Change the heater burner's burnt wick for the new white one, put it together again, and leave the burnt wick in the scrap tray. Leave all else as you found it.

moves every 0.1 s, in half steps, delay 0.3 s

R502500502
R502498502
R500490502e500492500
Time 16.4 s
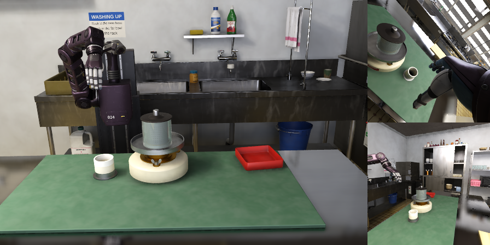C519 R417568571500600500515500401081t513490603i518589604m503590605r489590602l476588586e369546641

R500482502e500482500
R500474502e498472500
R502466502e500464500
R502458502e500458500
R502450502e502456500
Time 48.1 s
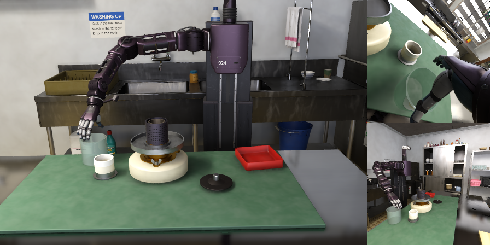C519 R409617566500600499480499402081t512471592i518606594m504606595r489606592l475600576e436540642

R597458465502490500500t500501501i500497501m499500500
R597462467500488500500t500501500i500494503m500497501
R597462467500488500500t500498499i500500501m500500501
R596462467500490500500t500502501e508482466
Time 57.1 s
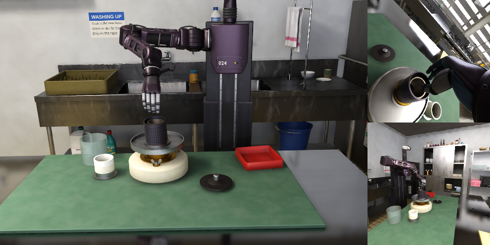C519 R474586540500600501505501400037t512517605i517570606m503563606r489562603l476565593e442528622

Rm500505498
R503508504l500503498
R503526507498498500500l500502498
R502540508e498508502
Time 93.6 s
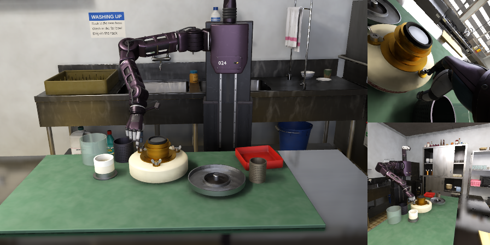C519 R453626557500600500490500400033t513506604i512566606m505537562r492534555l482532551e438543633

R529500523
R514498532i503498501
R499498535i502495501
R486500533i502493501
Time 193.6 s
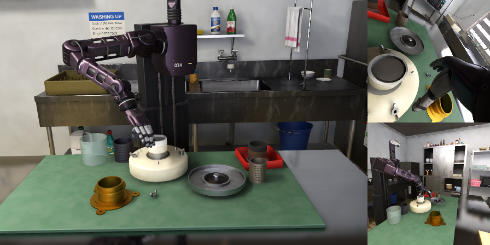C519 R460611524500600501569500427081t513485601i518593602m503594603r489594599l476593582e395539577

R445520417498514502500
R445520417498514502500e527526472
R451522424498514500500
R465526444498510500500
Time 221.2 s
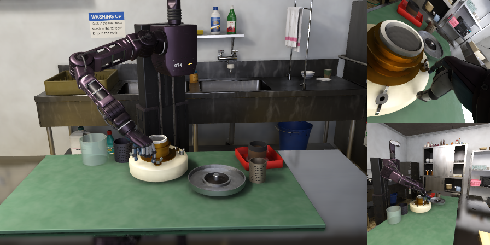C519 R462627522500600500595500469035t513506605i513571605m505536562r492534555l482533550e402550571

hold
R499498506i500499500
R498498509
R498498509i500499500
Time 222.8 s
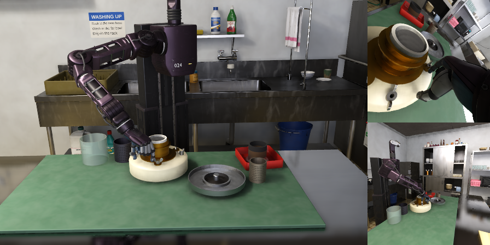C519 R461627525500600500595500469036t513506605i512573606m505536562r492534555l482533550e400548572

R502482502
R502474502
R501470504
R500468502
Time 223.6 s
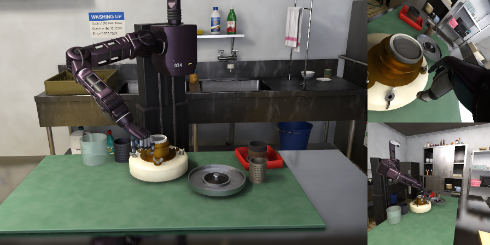C519 R461620526500600500595500469036t513506605i513572606m505536562r492534555l482533550e398545573

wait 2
R516500509
R530502517
R539506521
R537510521500502500500
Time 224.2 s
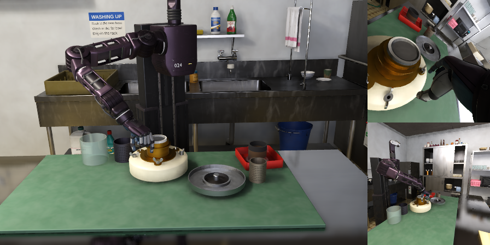C519 R461618525500600500595500469036t513506605i512573606m505536562r492534555l482533550e398544574

R525520513
R511530506
R502532502
R502528502
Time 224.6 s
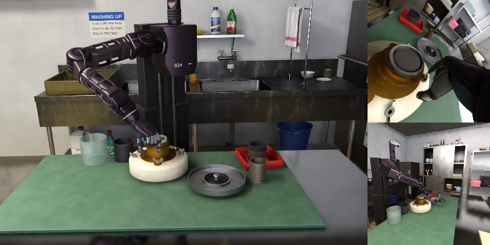C519 R467620529500600500595500469036t513506605i512573606m505536562r492534555l482533550e399546573

R507518497
R510506490
R511500482
R506500476
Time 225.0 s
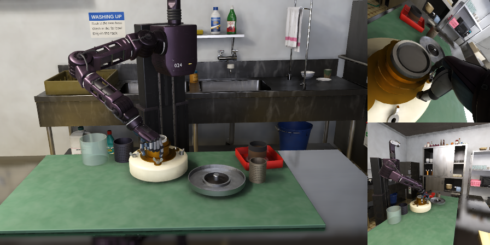C519 R468626529500600500595500469036t513506605i512573606m505536562r492534555l482533550e401550571

R497498474
R489498476
R480498479i499501499
R475500487
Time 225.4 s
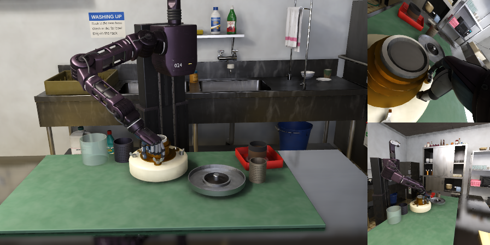C519 R470627526500600500595500469036t513506605i513573606m505536562r492534555l482533550e403552570

R471500497
R473498505i499497500
R481498506i499495500
Ri499493500
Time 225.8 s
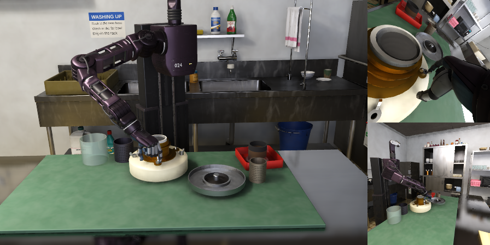C519 R466627522500600500595500469038t513506605i513576605m505536562r492534555l482533550e403552570

hold
Ri500493501
Ri501494501
Ri501494501
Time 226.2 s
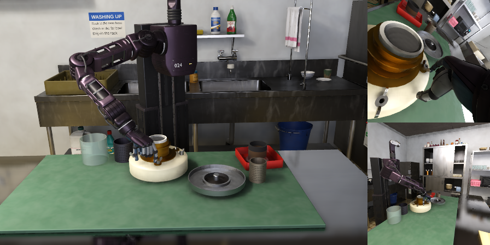C519 R463627522500600500595500469038t513506605i512576605m505536562r492534555l482533550e402551571

hold
Ri501496500
hold
Ri502497500
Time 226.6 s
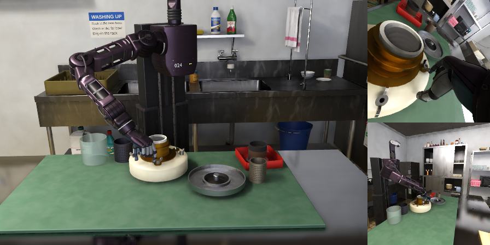C519 R462627522500600500595500469036t513506605i512573605m505536562r492534555l482533550e402551571

hold
R501498504i502498500
R498498509i501499500
R496500509
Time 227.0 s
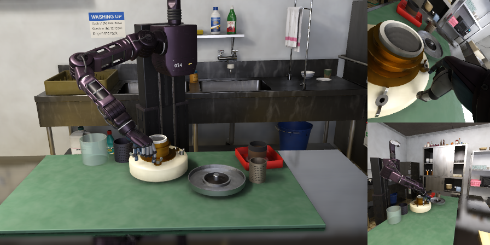C519 R462627522500600500595500468035t513506605i512571605m505536562r492534555l482533550e402551571

R497498507
R499498504i500499500
hold
Ri500499500
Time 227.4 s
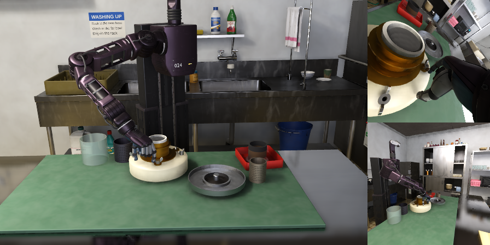C519 R462627523500600500595500468036t513506605i513572605m505536562r492534555l482533550e401550572

hold
R501498506i500500501
R500498508
hold
R501500506i501498500
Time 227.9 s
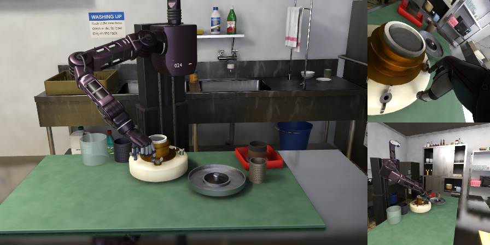C519 R462627523500600500595500469036t513506605i513572605m505536562r492534555l482533550e401550572

hold
hold
hold
hold
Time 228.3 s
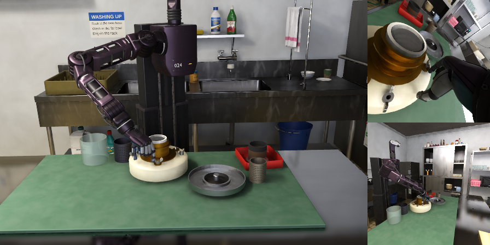C519 R461627524500600500595500468037t513506605i512574606m505536562r492534555l482533550e400549572

R499498506i502498500
R500498508
R500498508
hold
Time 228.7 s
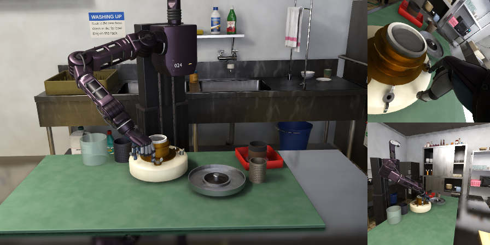C519 R461627524500600500595500468036t513506605i512573606m505536562r492534555l482533550e400549572

Ri501499500
hold
hold
R503492504
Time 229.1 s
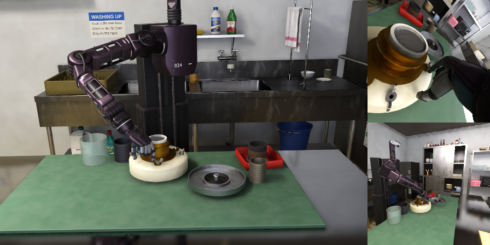C519 R461627525500600500595500468036t513506605i513573605m505536562r492534555l482533550e400549572

R503482504i500499500
R503474504
R502470502
R502468502
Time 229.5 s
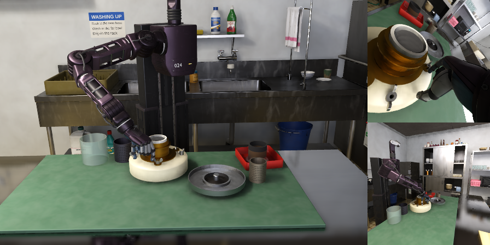C519 R461626525500600500595500468036t513506605i513572605m505536562r492534555l482533550e400549573

R502470502i500501500
R502480500
hold
R502498502
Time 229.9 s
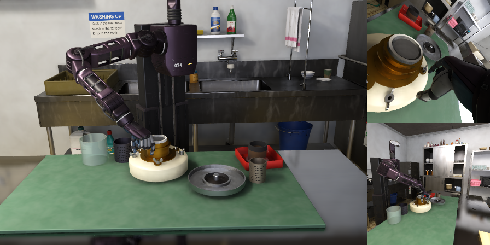C519 R461620526500600500595500469036t513506605i513572605m505536562r492534555l482533550e398546573

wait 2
R516502509
R528504517
R537506521
R535508522
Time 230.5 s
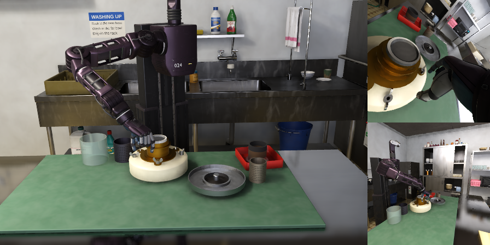C519 R461618525500600500595500469036t513506605i513573605m505536562r492534555l482533550e398545574

R525518515
R511528506
R502534502
R502530502
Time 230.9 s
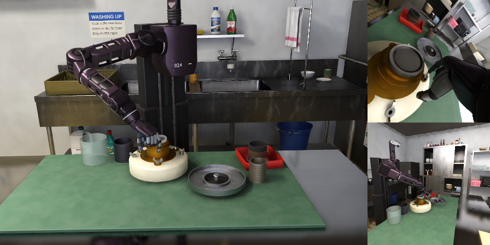C519 R467620529500600500595500469036t513506605i513573605m505536562r492534555l482533550e399547573

R507518497
R510506490
R509500482
R504498477
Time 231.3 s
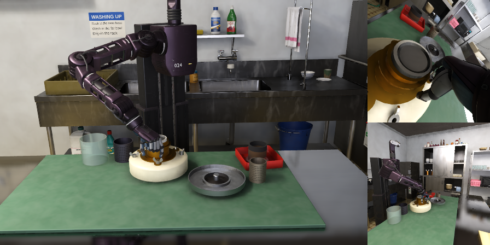C519 R468626530500600500595500469036t513506605i513573605m505536562r492534555l482533550e401550572

R497498474e510500490
R491498475i499501500
R482498479i498501500
R475498487
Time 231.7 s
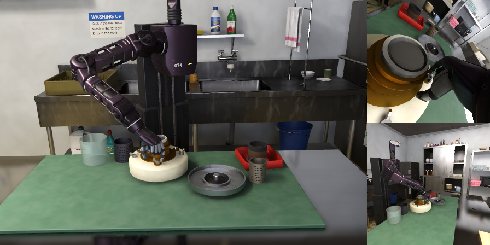C519 R470627526500600500595500469036t513506605i514572605m505536562r492534555l482533550e403552570

R471498496i497499500
R472500503i498497500
R481500508i498495500
Ri500494500
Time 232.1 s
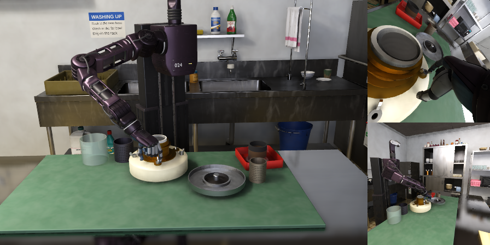C519 R467627522500600500595500469038t513506605i514576605m505536562r492534555l482533550e403552570

Ri500493500
Ri501494500
Ri501494500
hold
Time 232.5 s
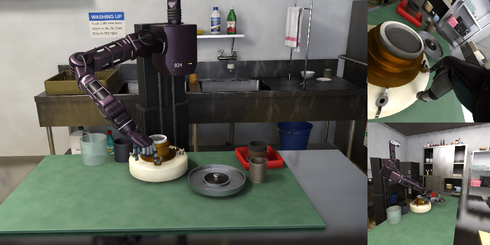C519 R463627523500600500595500469038t513506605i511576605m505536562r492534555l482533550e402550571

Ri502495501
Ri502495501
hold
hold
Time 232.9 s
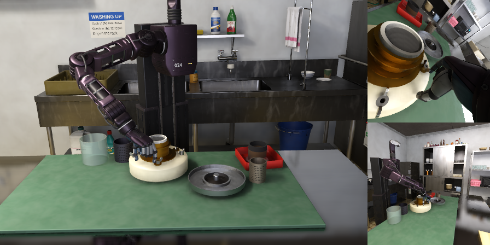C519 R463627523500600500595500469037t513506605i511574605m505536562r492534555l482533550e402550571

R500500502
hold
R497500507
R496500509i501497500
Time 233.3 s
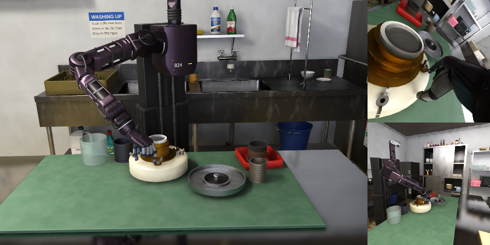C519 R463627523500600500595500468036t513506605i513572605m505536562r492534555l482533550e402550571

R496498509
R499498504i501498500
hold
Ri500499500
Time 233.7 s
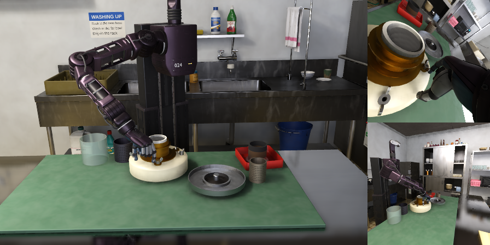C519 R462627523500600500595500469035t513506605i513571606m505536562r492534555l482533550e401550571

hold
R501498506i501500500
R500498508i501500500
R500498508
Ri500500501
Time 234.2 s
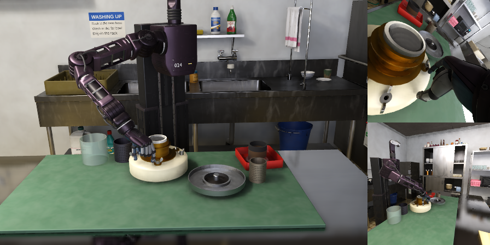C519 R462627523500600500595500468035t513506605i513571605m505536562r492534555l482533550e401550572

R501500504i500500501
Ri500499500
Ri501499500
R503498504i501499499
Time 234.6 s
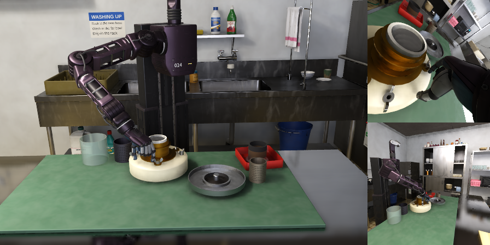C519 R461627524500600500595500468036t513506605i513573605m505536562r492534555l482533550e401549572

R502498508
R500498510
hold
hold
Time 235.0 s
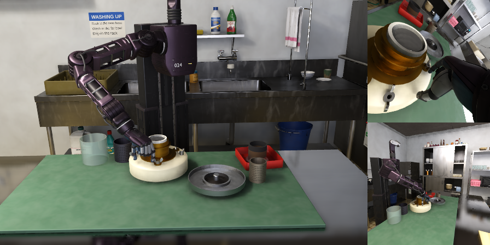C519 R461627524500600500595500468036t513506605i512573606m505536562r492534555l482533550e400549572

hold
R503490504
R503482504
R502474502i501499501
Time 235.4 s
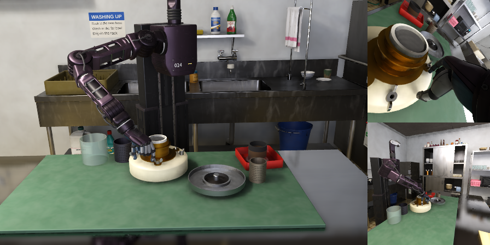C519 R461627525500600500595500468036t513506605i512573605m505536562r492534555l482533550e400549572

R502470502
R502468502
R502470502i500501500
R500480500
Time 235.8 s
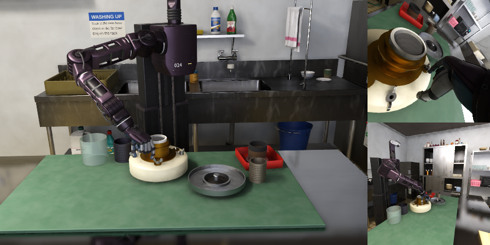C519 R461624525500600500595500469036t513506605i513572605m505536562r492534555l482533550e399547573

Ri499501500
R502498502
hold
hold
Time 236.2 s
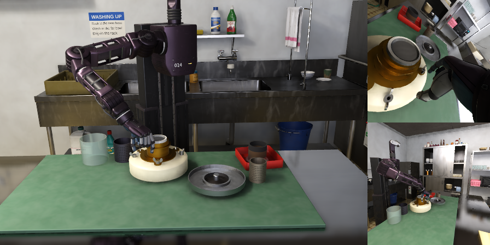C519 R461618525500600500595500468036t513506605i513573606m505536562r492534555l482533550e398544574

R516502509
R530504519
R537506523
R535508522
R523518514
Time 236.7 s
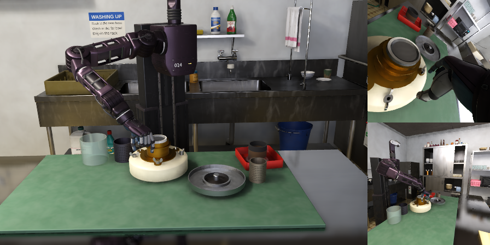C519 R462618526500600500595500469037t513506605i512573606m505536562r492534555l482533550e398545574

R511528506
R502532502
R502530500
R506518497
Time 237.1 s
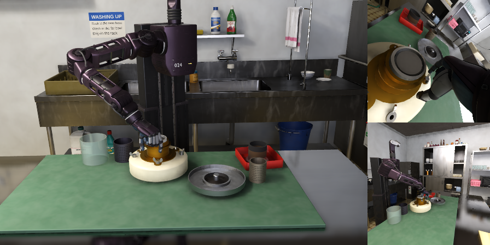C519 R468621530500600500595500469037t513506605i512573606m505536562r492534555l482533550e400547572

R511506492
R511500482
R506500476
R497498474
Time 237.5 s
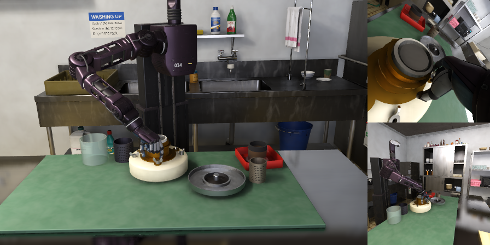C519 R468627529500600500595500469037t513506605i512573606m505536562r492534555l482533550e401550571

R489498476
R482498479i499500499
R475500487i499500499
R471500497
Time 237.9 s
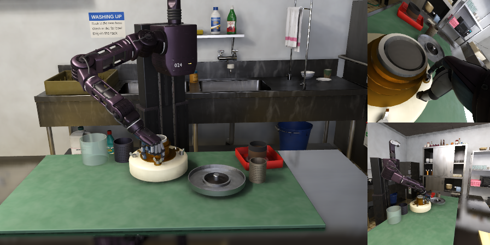C519 R469627525500600500595500469036t513506605i513573606m505536562r492534555l482533550e403552570

R470498504i498497500
R481498506i498494500
hold
Ri500491501
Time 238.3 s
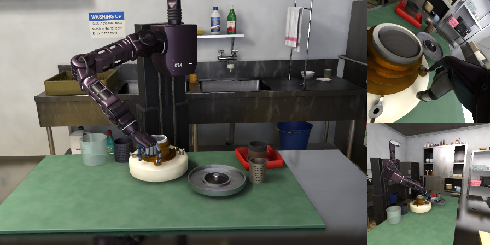C519 R465627522500600500595500469039t513506605i513577605m505536562r492534555l482533550e403552570

Ri501491501
Ri501490501
hold
Ri501490501
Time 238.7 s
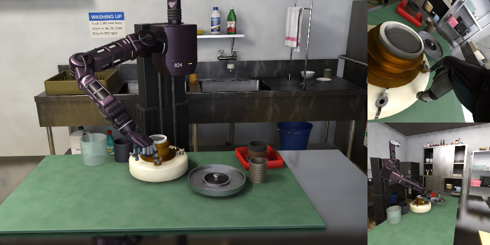C519 R463627523501600500595500469039t513506605i511578604m505536562r492534555l482533550e402551571

Ri502490500
hold
Ri502491500
hold
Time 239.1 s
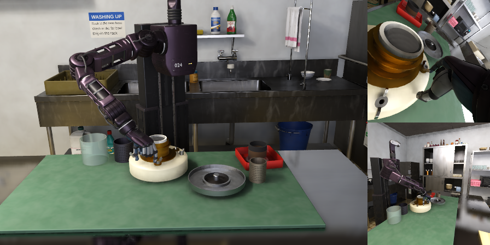C519 R463627523501600500595499469038t513506605i511575605m505536562r492534555l482533550e402551571

R497500507
R494500509
R490500510
R492500510
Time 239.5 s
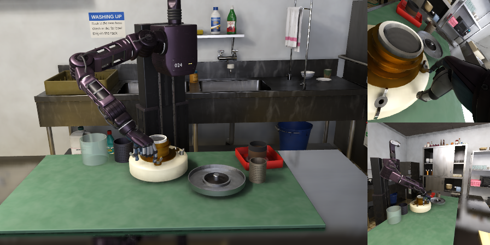C519 R463627522501600500595499468036t513506605i513573605m505536562r492534555l482533550e402551571

Ri501491500
Ri501490500
hold
hold
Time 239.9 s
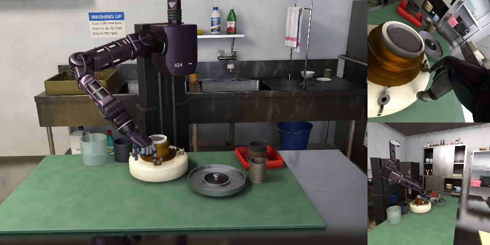C519 R462627523501600500595499468037t513506605i512574605m505536562r492534555l482533550e401550572

R500498502
R506494497t500502500i502493501
R508478498t500511500i501498501
R511458502500498502500i500502500
R530442506500494500500t500510500
R553434510500490500500t500499500i500498500
